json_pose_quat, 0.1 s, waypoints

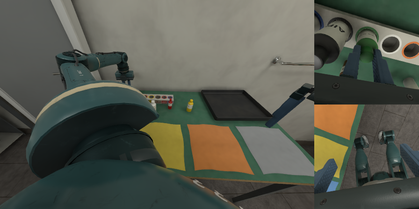R 352 15 349, 0 0 -100, 0 -100 0, 110. L 208 743 112, 0 0 -100, 87 -49 0, 22. Base. Head 60 41. Camera 71 73 521, 37 65 -66, 87 -50 0
{"right": {"position": [0.352, 0.015, 0.349], "rotation": [0.000, -1.000, 0.000, 0.000], "gripper": 0.110}, "left": {"position": [0.208, 0.743, 0.112], "rotation": [0.000, 0.864, 0.503, -0.002], "gripper": 0.022}, "base": [0.000, 0.000, 0.000], "head": [1.052, 0.720]}

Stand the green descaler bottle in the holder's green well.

{"left": {"position": [0.207, 0.743, 0.111], "rotation": [-0.001, 0.864, 0.503, -0.003], "gripper": 0.000}, "head": [1.050, 0.720]}
